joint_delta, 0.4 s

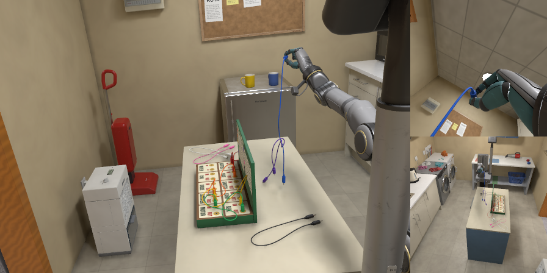R joints 1 50 5 40 -30 -38 35, 767 95 535, 92 39 -6, 8 -2 100, 2, tips 12 28 104, 13 48 106, 5 38 53. Torso joints 543. Base. Camera -463 395 756, 93 1 -37, -3 -100 -9

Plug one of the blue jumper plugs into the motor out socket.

R570414498536296478949498t503516494i503484493m500500500 B500500500
